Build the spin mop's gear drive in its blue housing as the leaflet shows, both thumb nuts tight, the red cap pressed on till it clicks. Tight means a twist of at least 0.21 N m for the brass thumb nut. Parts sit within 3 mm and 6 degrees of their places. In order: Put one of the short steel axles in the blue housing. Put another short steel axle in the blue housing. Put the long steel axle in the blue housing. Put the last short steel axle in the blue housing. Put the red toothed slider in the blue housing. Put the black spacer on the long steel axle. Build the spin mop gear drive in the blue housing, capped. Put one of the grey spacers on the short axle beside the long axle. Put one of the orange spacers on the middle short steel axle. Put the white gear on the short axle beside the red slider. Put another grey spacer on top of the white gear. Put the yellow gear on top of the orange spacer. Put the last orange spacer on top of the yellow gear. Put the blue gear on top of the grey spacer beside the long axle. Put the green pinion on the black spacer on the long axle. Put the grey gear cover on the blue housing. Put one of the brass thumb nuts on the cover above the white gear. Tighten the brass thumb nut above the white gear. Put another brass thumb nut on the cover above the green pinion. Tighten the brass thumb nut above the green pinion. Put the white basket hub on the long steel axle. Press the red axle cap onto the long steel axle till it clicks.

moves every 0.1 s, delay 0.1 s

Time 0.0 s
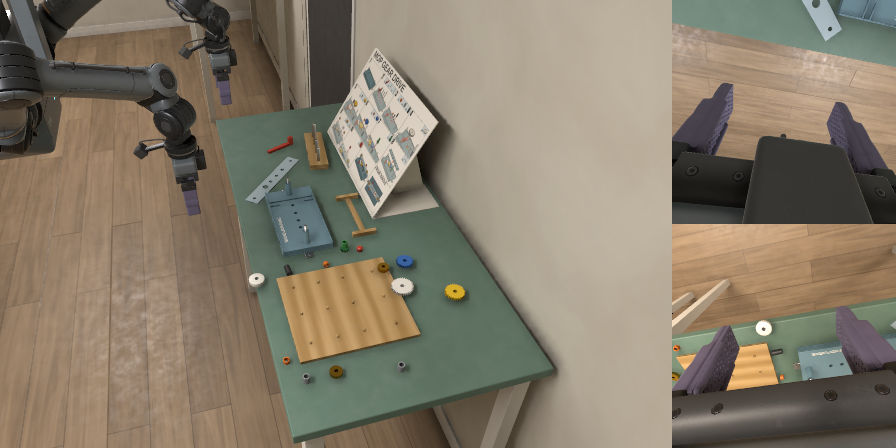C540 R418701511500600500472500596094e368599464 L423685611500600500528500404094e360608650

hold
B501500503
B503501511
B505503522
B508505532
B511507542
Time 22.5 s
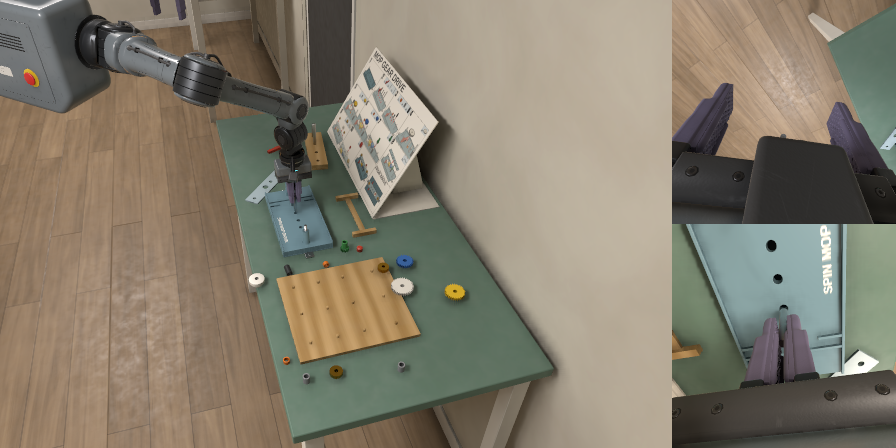C540 R473745567500600500404500472009e431631525 L363671723500600500590500457094e291594701

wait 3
R500501500
R500503500
R500504500
R500505500
R500505500
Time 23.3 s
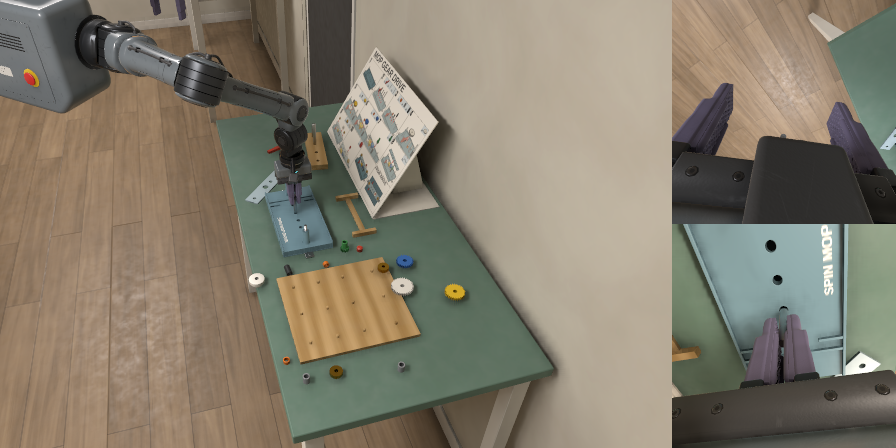C540 R473746567500600500404500472009e432632526 L363671723500600500590500457094e291594701

R500505500
R500505500
R500506500
R500506500
R500505500
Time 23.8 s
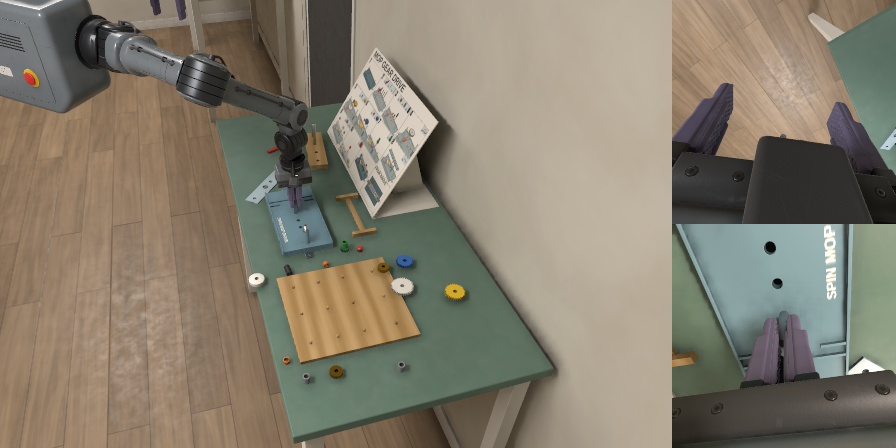C540 R473749567500600500404500472009e433633527 L363671723500600500590500457094e291594701

R500503500
hold
R500501500
hold
hold
R500500500
hold
hold
hold
R500500500500500500510
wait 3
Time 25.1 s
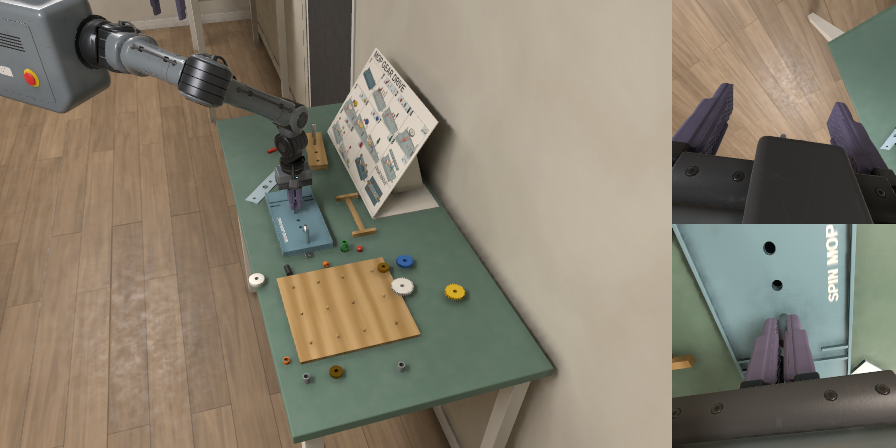C540 R473750567500600500404500472009e433633527 L363671723500600500590500457094e291594701

hold
hold
R500496500
R500487500
R500475501
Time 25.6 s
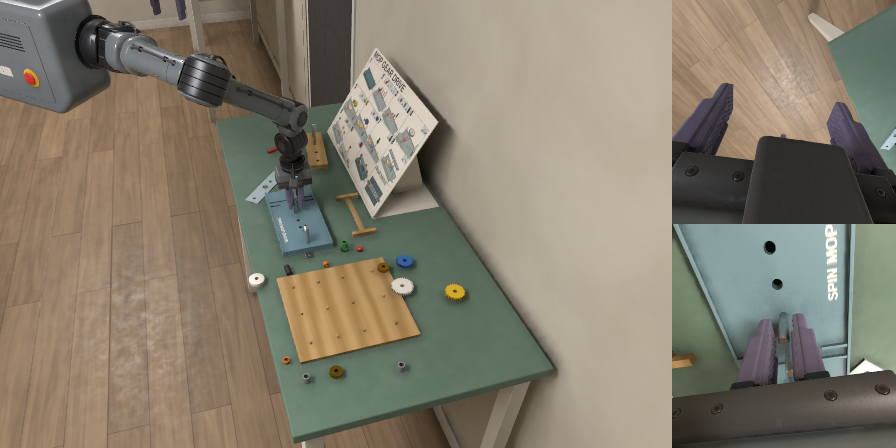C540 R473746567500600500404500472019e432632526 L363671723500600500590500457094e291594701

R501461507
R503456517500500500505
R505464532
R505477545e518509517
R506489552e525516526
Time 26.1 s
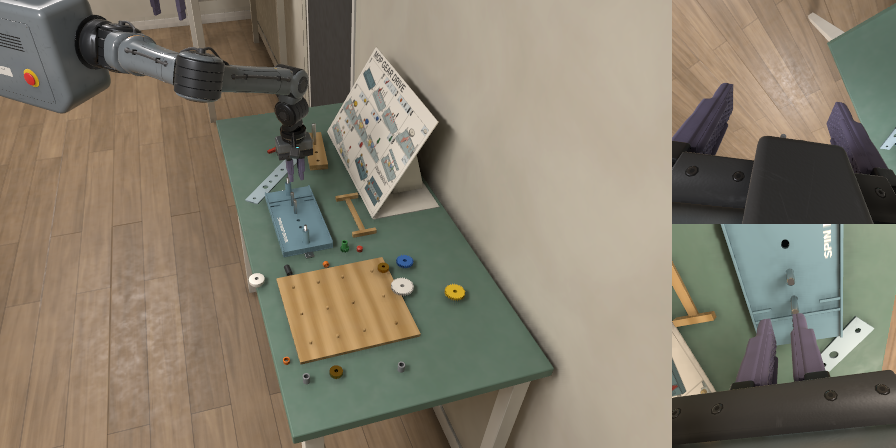C540 R474729580500600500404500472024e433630527 L363671723500600500590500457094e292594701

R507497554
R507501554
R507502555
R506502555
R506502554
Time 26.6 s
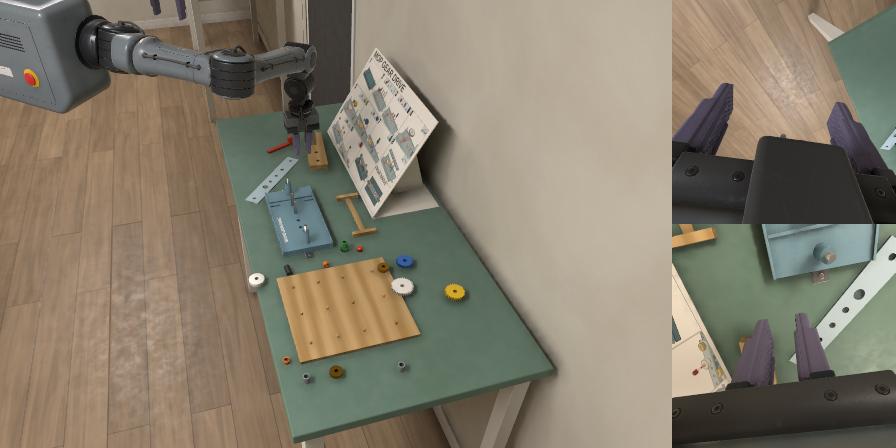C540 R478729611500600500404500472024e447639548 L363671723500600500590500457094e292594701

R507502554
R507501554
R507501554
R507502553e508507551
R506502553e505499553
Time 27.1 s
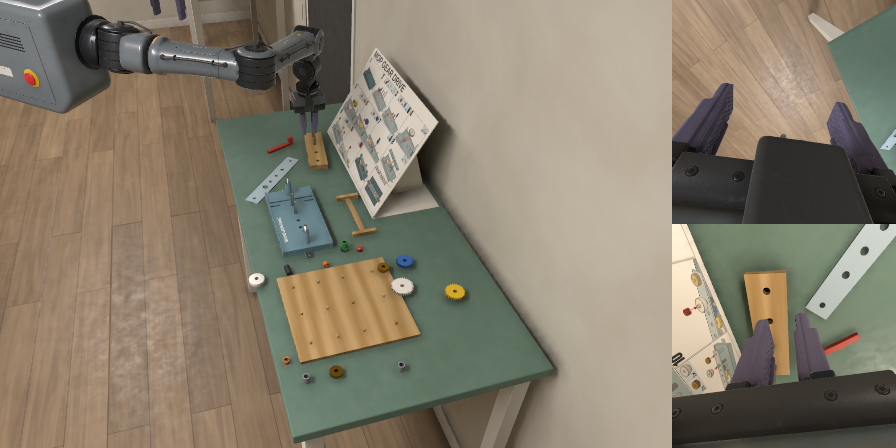C540 R482730643500600500404500472024e455645576 L363671723500600500590500457094e292594701

R506500549e501494548
R505500538e500494541
R504501526e498494529
R502500514e499495516
R501500506e499497506
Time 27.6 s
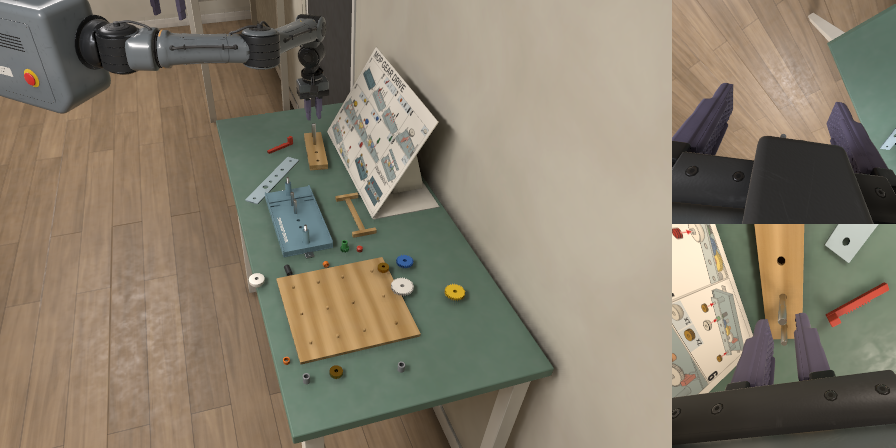C540 R484730659500600500404500472024e454642596 L363671723500600500590500457094e292594701

hold
hold
hold
R500510500
R500521500e499503504
R499526499e499503505
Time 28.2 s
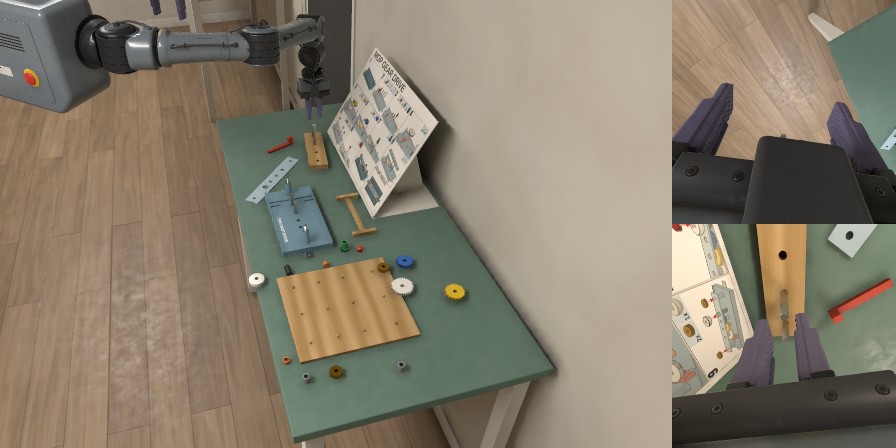C540 R484733659500600500404500472024e454643597 L363671723500600500590500457094e292594701

R500525500
R500518500
R500509500
hold
hold
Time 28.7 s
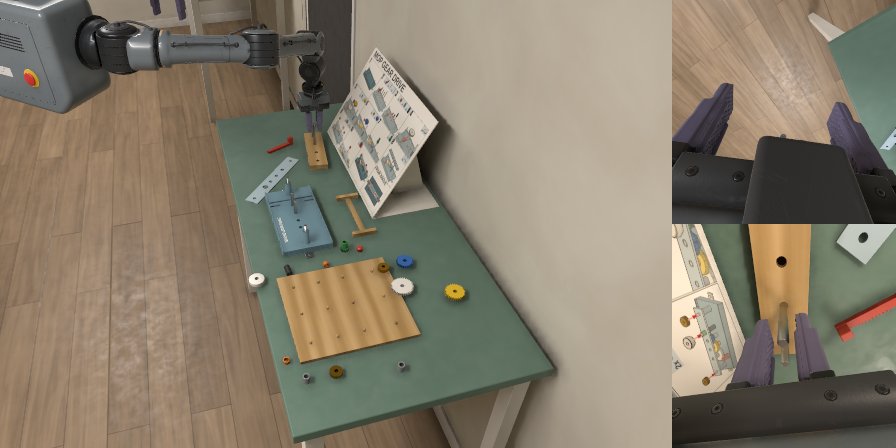C540 R484743659500600500404500472024e454646599 L363671723500600500590500457094e292594701

R499500500500500500476
hold
R500500500
hold
hold
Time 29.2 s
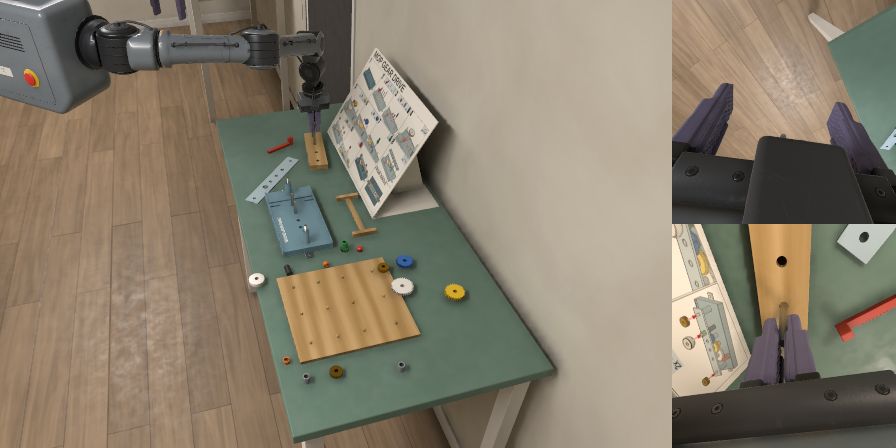C540 R484743659500600500404500472009e454646599 L363671723500600500590500457094e292594701

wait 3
R500489499
R500477496
R500469484
R499468469e503482463
R497479456e503485453
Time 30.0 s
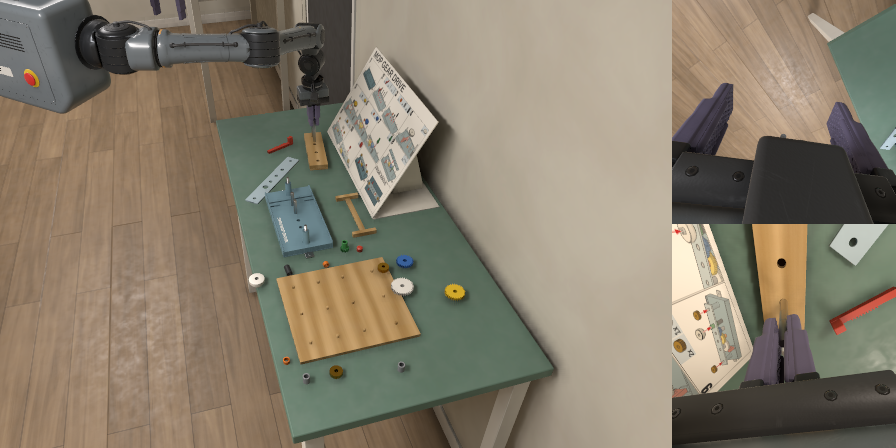C540 R484732654501600500404501472009e455640589 L363671723500600500590500457094e291594701

R496492448
R496500445
R497501445
R496501445
R496502445
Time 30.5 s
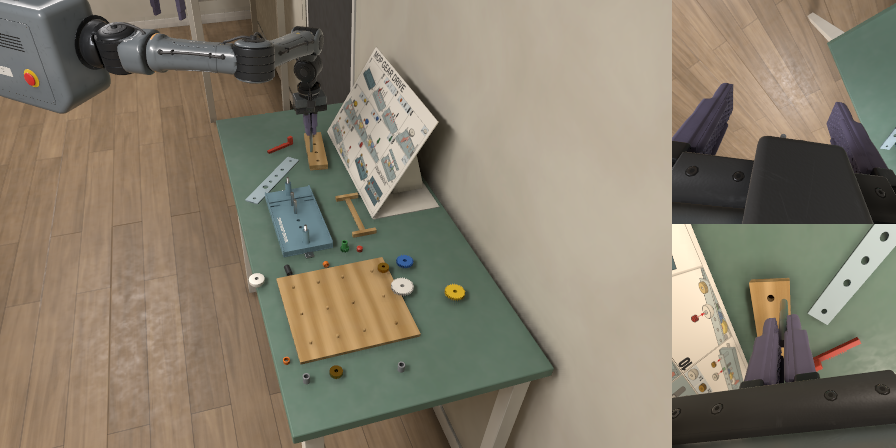C540 R482729626500600500404500472009e452640559 L363671723500600500590500457094e291594701

R496502445
R497501446
R497501446
R496502445e476490462 Le501500500
R496501445e475480466
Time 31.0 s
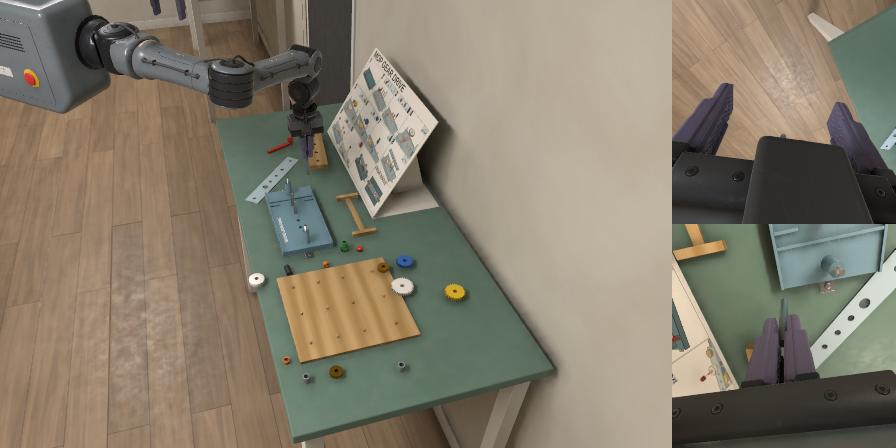C540 R480730595500600500404500472009e440640535 L363671723500600500590500457094e291594701

R497501445e476476472
R498501446e476477475
R497500446
R497502447
R496506450
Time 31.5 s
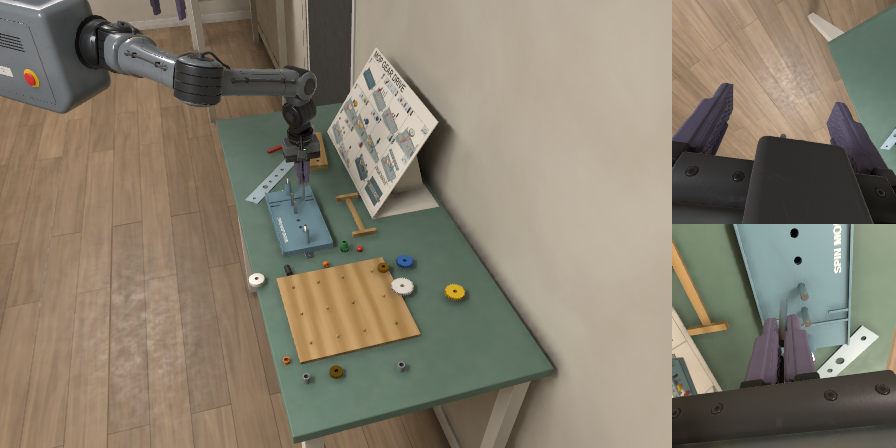C540 R479730564500600500404500472009e426629521 L363671723500600500590500457094e291594701

R497513465
R499519482
R500515493
R500508498e500505499
hold
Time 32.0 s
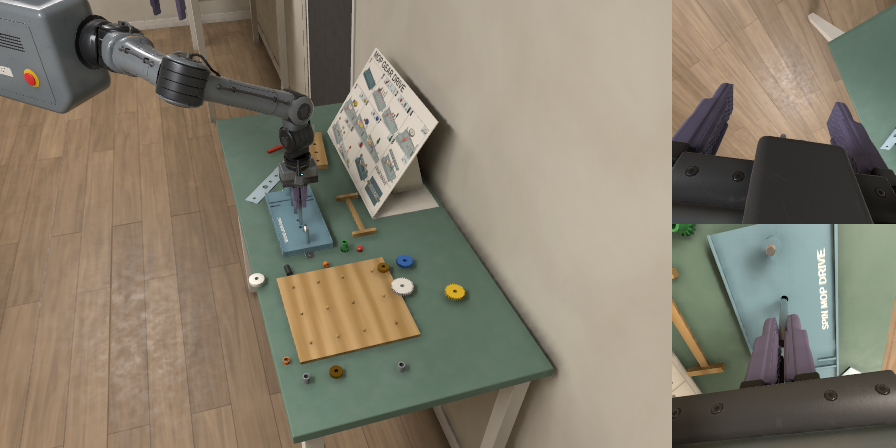C540 R478737551500600500404500472009e424629519 L363671723500600500590500457094e291594701

hold
hold
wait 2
R500501500
R500503500
R500504500
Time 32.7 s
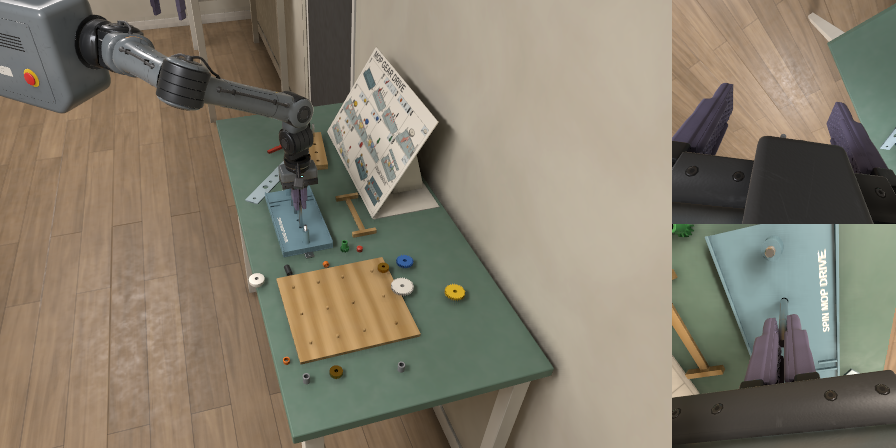C540 R478738551500600500404500472009e424630519 L363671723500600500590500457094e291594701

R500504500
R500505500
R500505500
R500505500
R500505500
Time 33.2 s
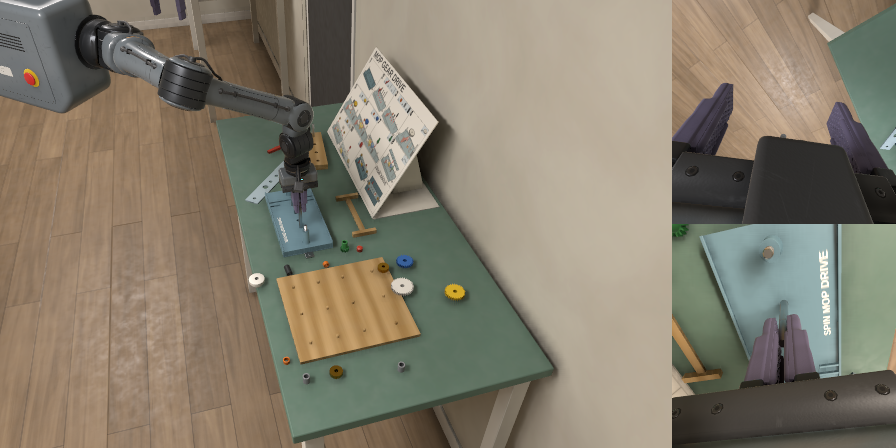C540 R478741551500600500404500472009e425630519 L363671723500600500590500457094e291594701

R500506500
R500505500
R500504500
hold
hold
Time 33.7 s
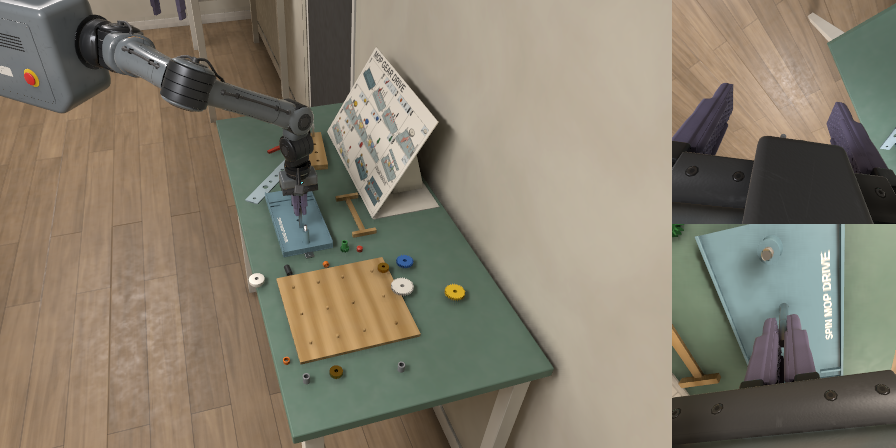C540 R478743551500600500404500472009e426631520 L363671723500600500590500457094e291594701

R500500500
hold
hold
hold
R500500500500500500510
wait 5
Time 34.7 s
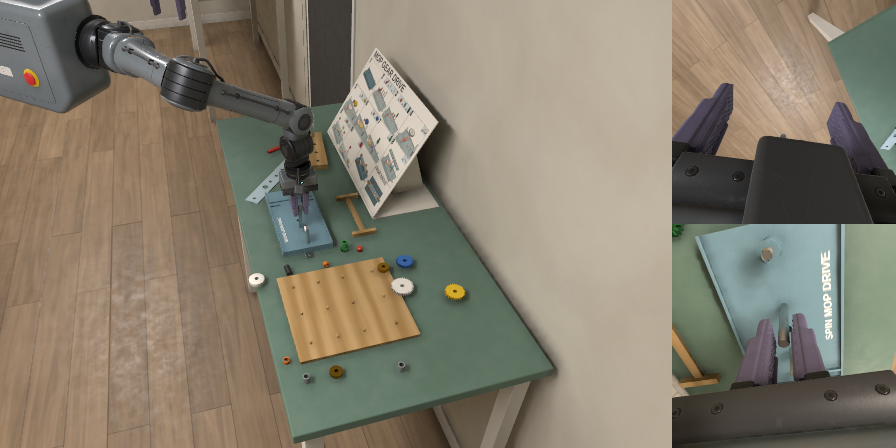C540 R478743551500600500404500472019e426631520 L363671723500600500590500457094e291594701

hold
R500493500
R500482500
R500468502
R500457507500500500505
R501459521500501500500
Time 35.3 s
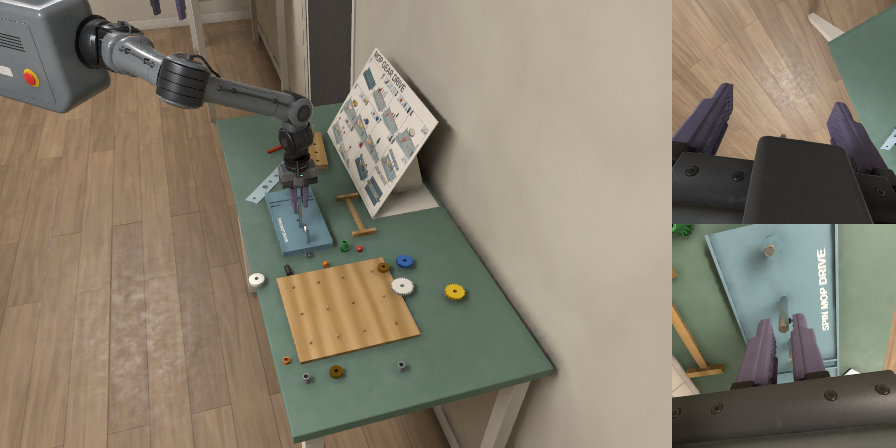C540 R477732552500600500404500472019e422627518 L363671723500600500590500457094e291594701

R502469536500503500500
R502484547500504501500
R502498551500504501500
R502505553500504500500
R502507553500504500500
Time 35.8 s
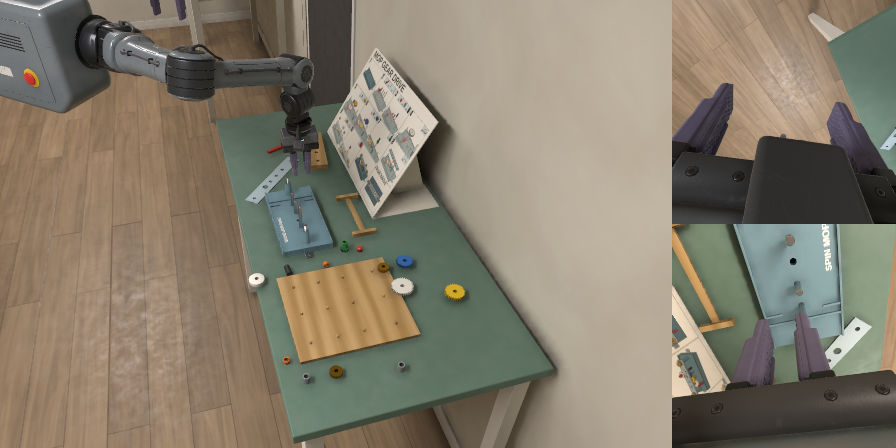C540 R478722574500600500402500478024e432629527 L363671723500600500590500457094e292594701

R503507553500504500500
R502507553500504500500
R502506552500504500500
R502506552501505500500
R502507552500505500500
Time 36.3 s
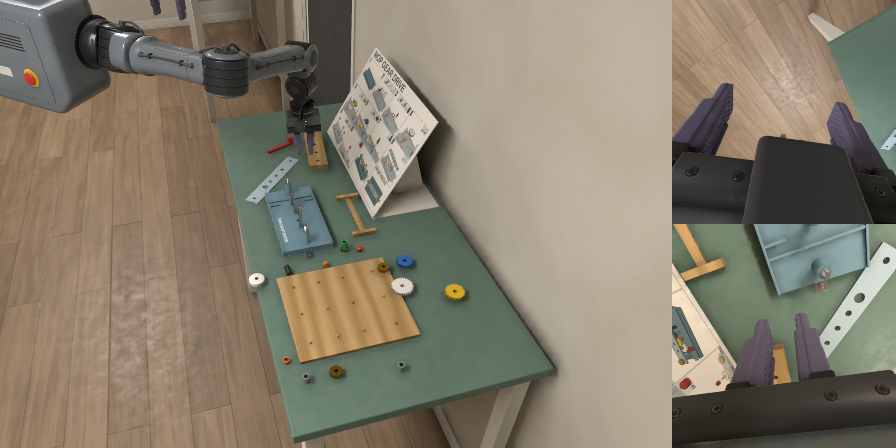C540 R480726604500600500401500486024e446637546 L363671723500600500590500457094e292594701

R503507552500504500500
R503506553500504500500
R503506552500504500500
R502507553500504500500e510511548
R502507552500504500500e507509550
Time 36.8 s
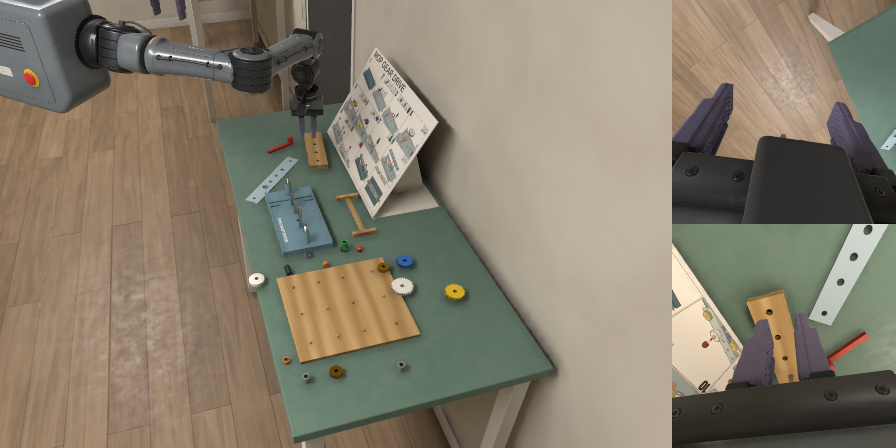C540 R481729633499600500400499495024e454645571 L363671723500600500590500457094e292594701

R502506553501504499500e505503551
R501508551500504500500e501497552
R503506551500504500500e497494554
R503506550500505499500e493493554
R502508540e491493545
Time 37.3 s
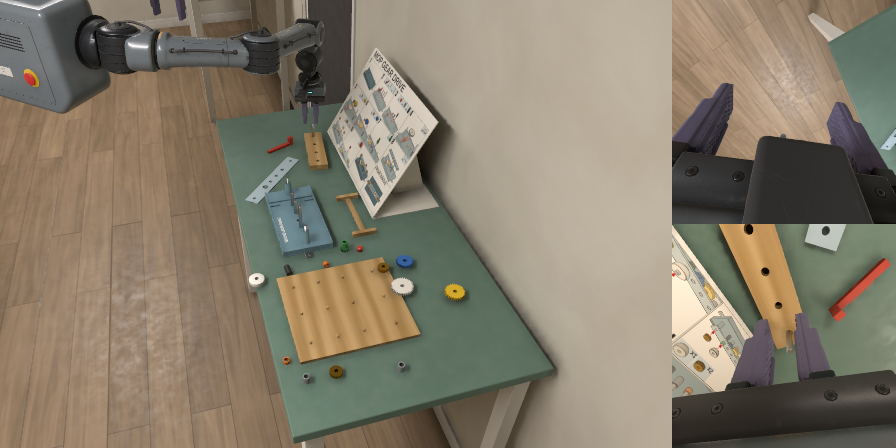C540 R482733662499600500400499503024e453644601 L363671723500600500590500457094e292594701

R501511526500502500500e491497532
R501510512e494500517
R501506504
R500503501501500499500
R500501500
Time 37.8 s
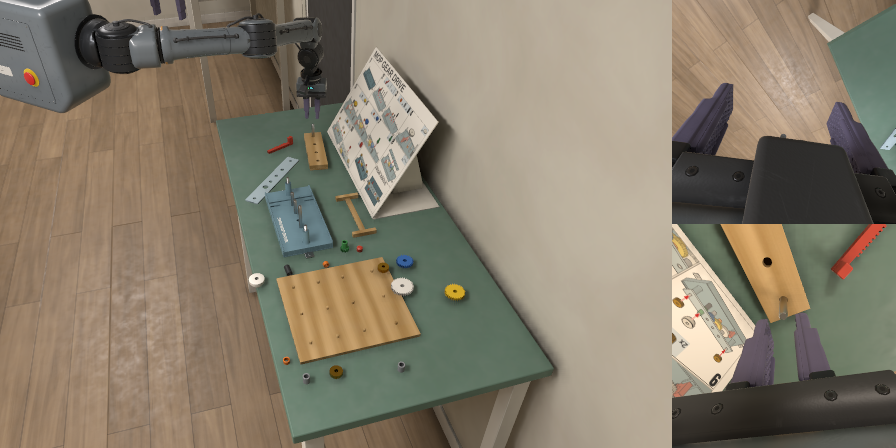C540 R482738672500600500400500506024e451644611 L363671723500600500590500457094e292594701

hold
hold
R500510499
R500521499
R499526500
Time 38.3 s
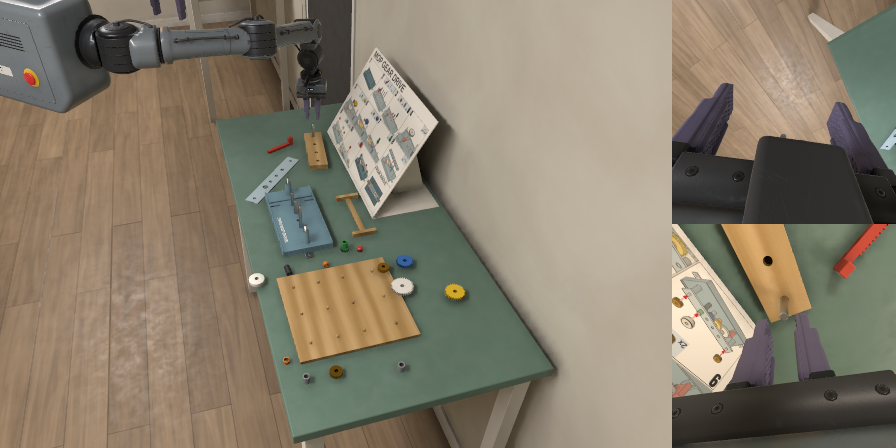C540 R482741672500600500400500506024e451646611 L363671723500600500590500457094e291594701

R500525500
R500517500
R500509500
hold
hold
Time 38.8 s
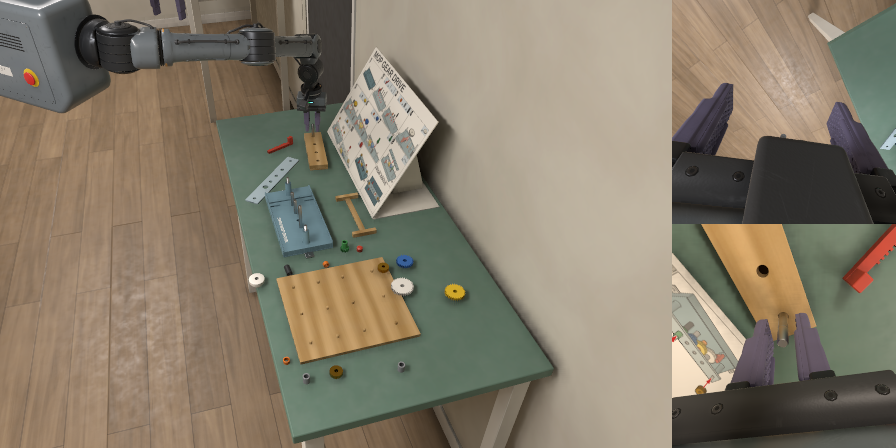C540 R482750672500600500400500506024e449650613 L363671723500600500590500457094e291594701

R500500500500500500476
hold
hold
hold
hold
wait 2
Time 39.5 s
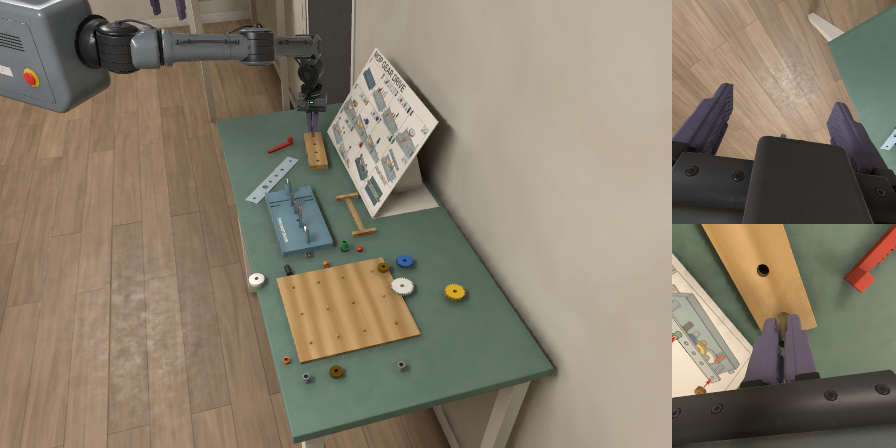C540 R482750672500600500400500506009e449650613 L363671723500600500590500457094e291594701

hold
R500490499
R500479496
R500471484
R498469471
R497477458
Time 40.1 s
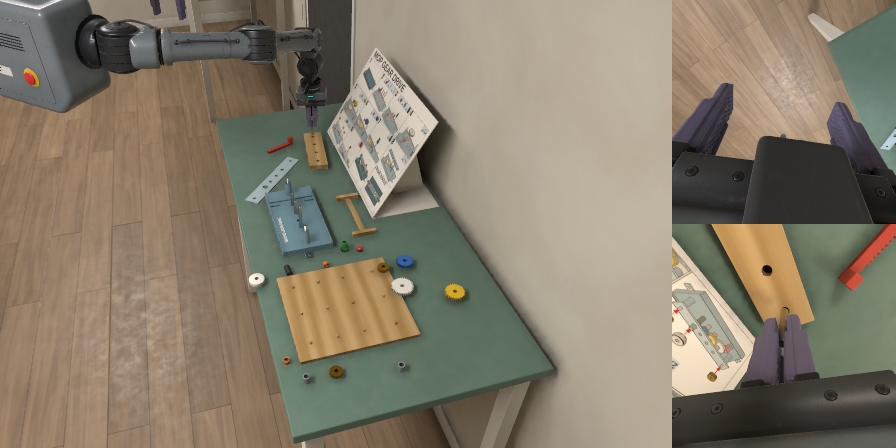C540 R482740667501600500400501506009e453644602 L363671723500600500590500457094e291594702

R496488451
R496494448
R496495448
R496495449
R497495448
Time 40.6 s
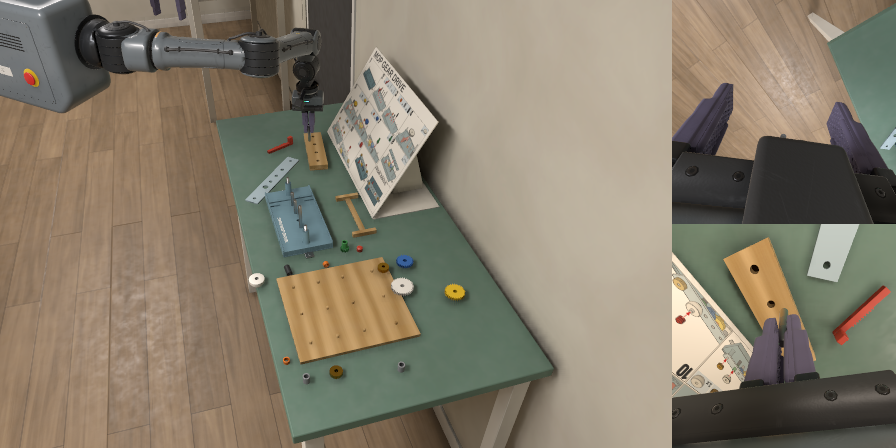C540 R480734640501600500400501506009e454642572 L363671723500600500590500457094e291594702

R497495448
R497495448
R496495449
R496495448e481499457
R496496448e479502459
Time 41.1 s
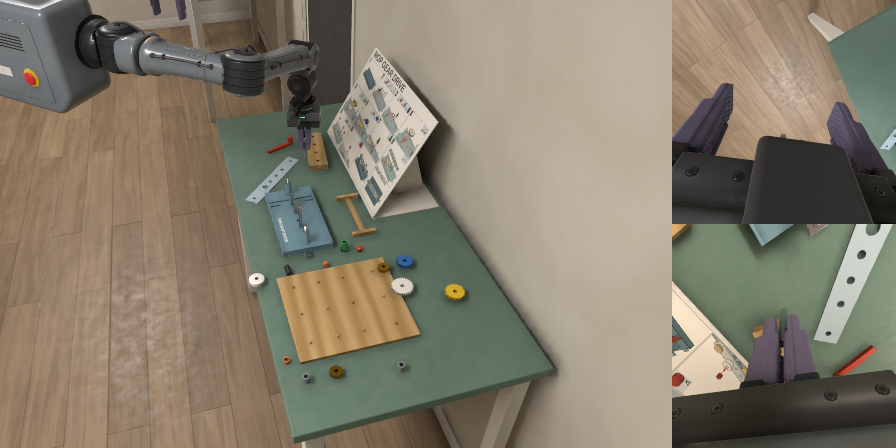C540 R478731611500600500400500506009e446640546 L363671723500600500590500457094e291594701

R496496448e477498460
R496495449e476487465 Le500499500
R497495448e475479469
R497495448e475475473
R497496449e475478476
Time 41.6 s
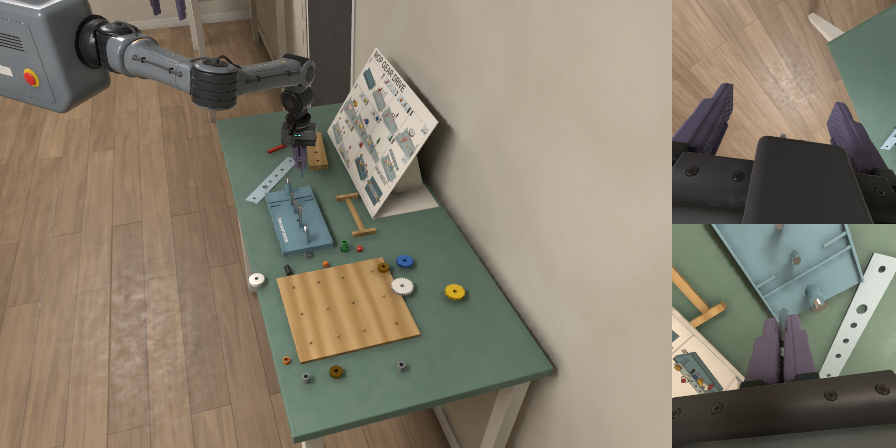C540 R476729582500600500400500506009e433633527 L363671723500600500590500457094e291594701

R498503453e477486479
R497513459e482494484
R498523471
R499530483
R499530493
